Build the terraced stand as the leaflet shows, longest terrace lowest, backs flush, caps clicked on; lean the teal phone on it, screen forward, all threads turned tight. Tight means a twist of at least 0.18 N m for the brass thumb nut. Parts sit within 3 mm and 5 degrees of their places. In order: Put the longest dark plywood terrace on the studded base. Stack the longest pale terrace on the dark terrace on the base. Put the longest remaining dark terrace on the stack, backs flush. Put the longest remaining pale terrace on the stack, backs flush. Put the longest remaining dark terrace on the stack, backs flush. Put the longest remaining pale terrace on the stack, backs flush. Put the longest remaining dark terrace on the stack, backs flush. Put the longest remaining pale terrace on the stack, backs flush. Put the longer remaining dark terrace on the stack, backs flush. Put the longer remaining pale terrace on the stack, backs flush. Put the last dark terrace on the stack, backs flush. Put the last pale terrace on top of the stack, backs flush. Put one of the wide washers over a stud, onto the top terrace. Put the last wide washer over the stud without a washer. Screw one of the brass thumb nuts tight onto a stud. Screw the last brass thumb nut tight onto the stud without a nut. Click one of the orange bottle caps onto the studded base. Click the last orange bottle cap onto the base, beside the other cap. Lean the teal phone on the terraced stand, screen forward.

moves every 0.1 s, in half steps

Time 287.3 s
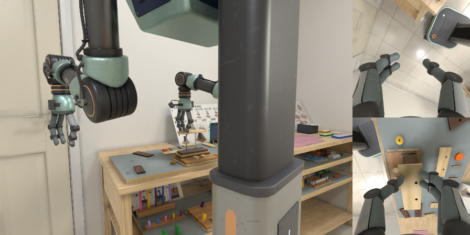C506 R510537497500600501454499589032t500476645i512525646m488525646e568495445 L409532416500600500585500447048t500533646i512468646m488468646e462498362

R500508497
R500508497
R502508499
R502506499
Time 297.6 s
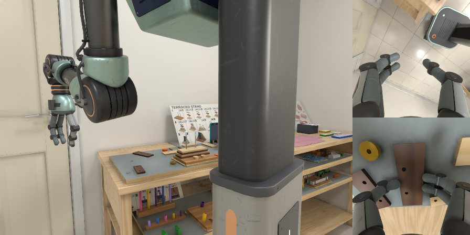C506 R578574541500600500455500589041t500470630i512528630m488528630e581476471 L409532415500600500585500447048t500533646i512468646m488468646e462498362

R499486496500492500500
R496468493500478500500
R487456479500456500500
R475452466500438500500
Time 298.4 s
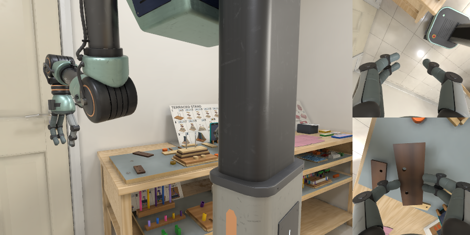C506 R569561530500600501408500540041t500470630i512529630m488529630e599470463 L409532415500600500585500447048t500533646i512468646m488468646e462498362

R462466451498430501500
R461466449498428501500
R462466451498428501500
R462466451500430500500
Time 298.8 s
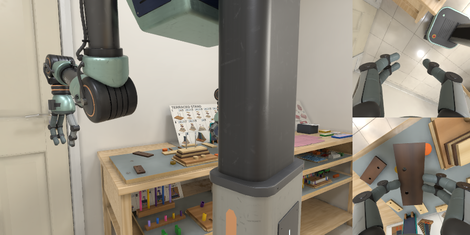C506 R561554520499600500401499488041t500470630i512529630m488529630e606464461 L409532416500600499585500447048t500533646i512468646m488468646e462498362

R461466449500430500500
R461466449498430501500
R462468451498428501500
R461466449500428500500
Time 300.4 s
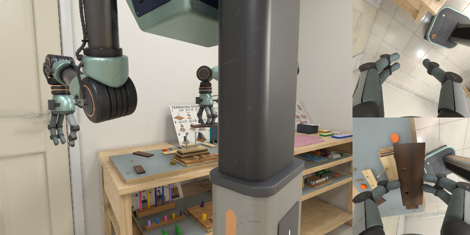C506 R533532486500600498532499405041t500470630i512529630m488529630e606470454 L409532416500600500585500447048t500533646i512468646m488468646e462498362

hold
hold
R499498496
hold
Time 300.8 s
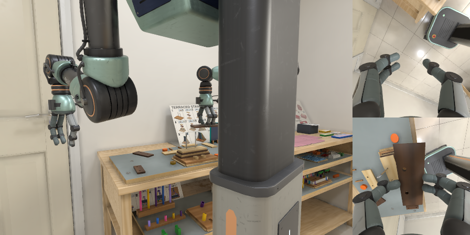C506 R533532486500600498532498405041t500470630i512529630m488529630e606470454 L409532416500600500585500447048t500533646i512468646m488468646e462498362

hold
R500498497
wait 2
B502497505
Rt500516492i500486496m500487496 B508488519
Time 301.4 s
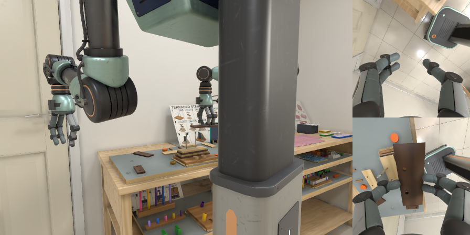C506 R533532486500600498532499405041t500470630i512529630m488529630e605470455 L409532415500600500585500448048t500533646i512468646m488468646e462498362

B515477536
B519470545
B518472542
B513480529
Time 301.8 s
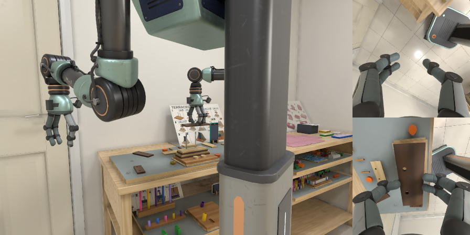C506 R522532500500600498543498410041t500471630i512529631m488529631e598470476 L407532415500600499591500458048t500533646i512468646m488468646e466498368

hold
hold
R500490481503498501500
hold
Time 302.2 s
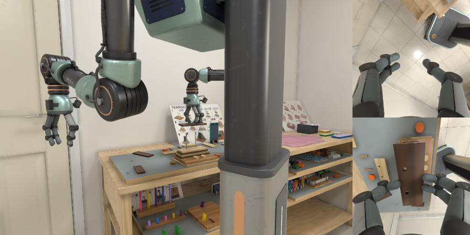C506 R520532501500600499545499411041t500471630i512529631m488529631e596470480 L407532414500600500592500460048t500533646i512468646m488468646e467498368

hold
hold
hold
hold
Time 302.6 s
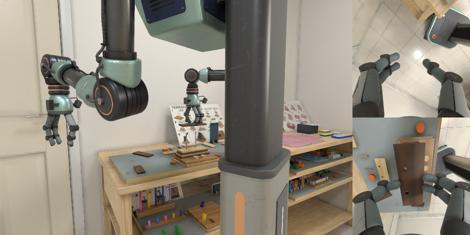C506 R520533502500600498545498411041t500471630i512529631m488529631e596470480 L407532416500600499592500460048t500533646i512468646m488468646e467498369

hold
hold
R498514494
R497532495i500486494
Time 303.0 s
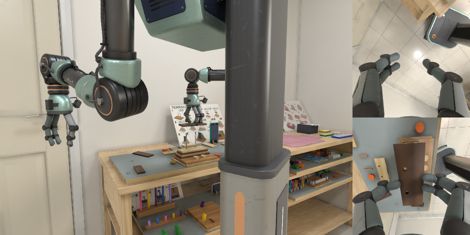C506 R520533501500600499545499411041t500471630i512529631m488529631e596472478 L407532415500600500592500460048t500533646i512468646m488468646e467498369

R498538497
R499534496
R499520496 L501498497
hold
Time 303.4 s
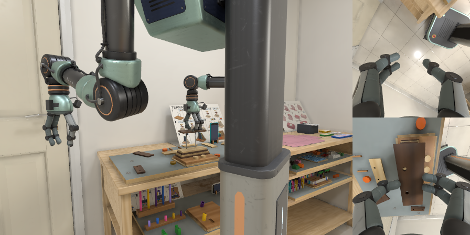C506 R519541501500600498545498411041t500471630i512529631m488529631e593479471 L407532415500600500592500460048t500533646i512468646m488468646e467498369

hold
hold
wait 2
R502498499
hold
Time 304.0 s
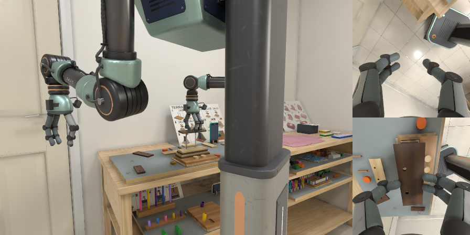C506 R519541501500600499545499411041t500471630i512529631m488529631e593479471 L407532415500600500592500460048t500533646i512468646m488468646e467498369

hold
hold
R500498500499500498500
R498500501495500496500
R498502501495500496500
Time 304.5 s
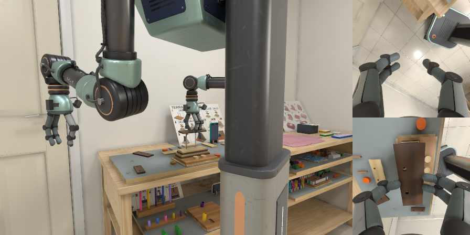C506 R520541501501600497545497411041t500471630i512529631m488529631e592480471 L407532415500600500592500460048t500533646i512468646m488468646e467498369

R497504499
R501508497
R501508497
R501508497
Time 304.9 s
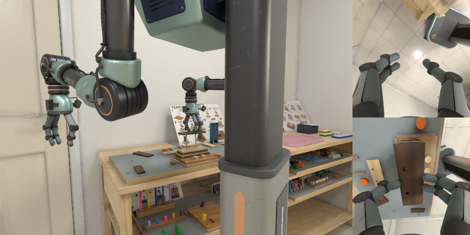C506 R519543502502600496545495411041t500471630i512529631m488529631e590481470 L407532415500600500592500460048t500533646i512468646m488468646e467498369

R501506497
R501506497
R501508497
R501508497
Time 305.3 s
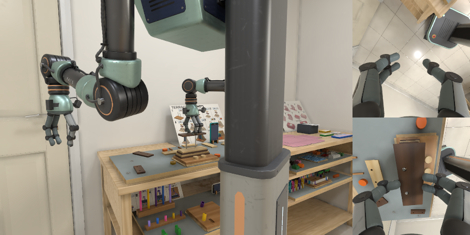C506 R519545502502600496545495411041t500471630i512529631m488529631e589483468 L407532415500600500592500460048t500533646i512468646m488468646e467498369

R502508499
R501508497
R501508497
R499506498
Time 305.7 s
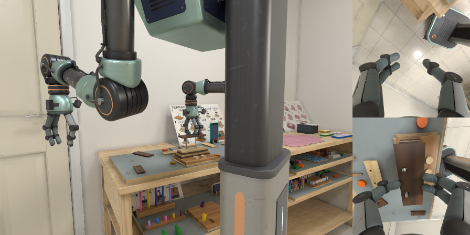C506 R519547502502600496545496411041t500471630i512529631m488529631e589483467 L407532415500600500592500460048t500533646i512468646m488468646e467498369

hold
hold
hold
hold
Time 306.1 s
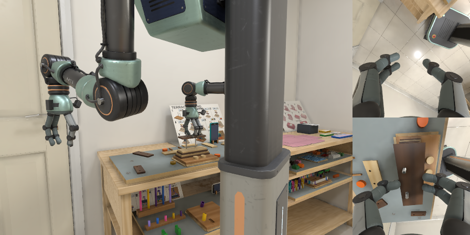C506 R519548502502600496545495411041t500471630i512529631m488529631e588484467 L407532415500600500592500460048t500533646i512468646m488468646e467498369

R502516496
R501538497t500515494i500485493m500486494
R501550497
R501554497500500500500
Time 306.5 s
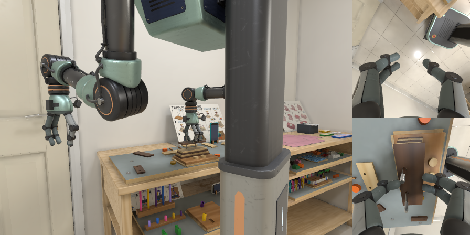C506 R519556502502600496545495411041t500470630i512528631m488528631e585487463 L407532415500600500592500460048t500533646i512468646m488468646e467498369

R501544497
R501530497
hold
R502502499500500500500t500512495i500489496m500490497
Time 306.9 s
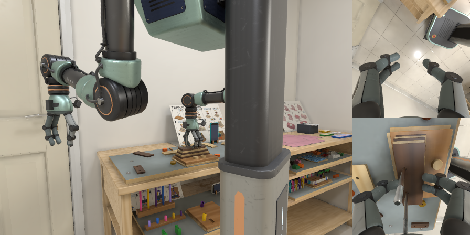C506 R519562502502600496545495411041t500470630i512528631m488528631e582490460 L407532415500600500592500460048t500533646i512468646m488468646e467498369

Rt500504499i500496499m500496499
Rt500499500i500501500m500501500
Rt500498500i500502500m500502500
Rt500496500i500504500m500504500
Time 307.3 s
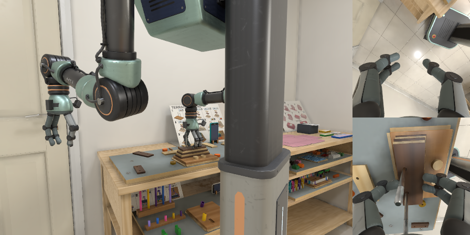C506 R519562502502600495545495411044t500469630i512529631m488529631e582490460 L407532415500600500592500460048t500533646i512468646m488468646e467498369

Rt500495502i500505502m500505502
hold
Rt500498501
hold
hold
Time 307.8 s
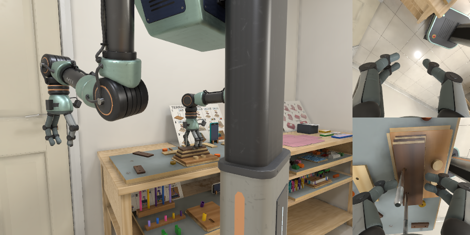C506 R519562502502600495545495411052t500465632i512534633m488534633e582490460 L407532415500600500592500460048t500533646i512468646m488468646e467498369

R499476498t500501500
R499450498
R502426499
R498414501
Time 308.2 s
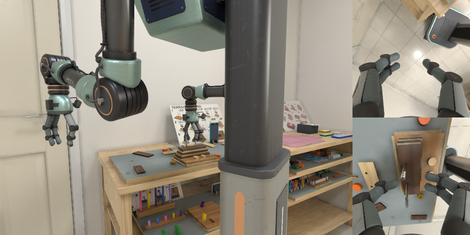C506 R519550502502600496545495411051t500466632i512534633m488534633e586486464 L407532415500600500592500460048t500533646i512468646m488468646e467498369

R483424518500500500500
R462444541t500501499
R446476559501502502500t500502499i500498499m500498499
R437504568503502501500t500500498i500499498m500499498
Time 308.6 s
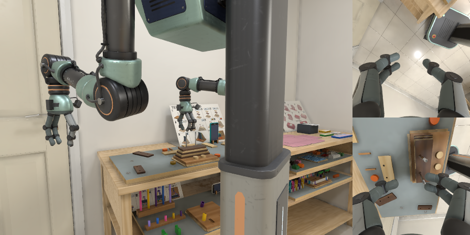C506 R511541512502600496545496411049t500467631i512533632m488533632e580486473 L407532415500600499592500460048t500533646i512468646m488468646e467498369

R437526568t500502500i500498500m500498500
R440542565504500502500t500500499i500500499m500500499
R450562554
R461578542506502501500t500499500
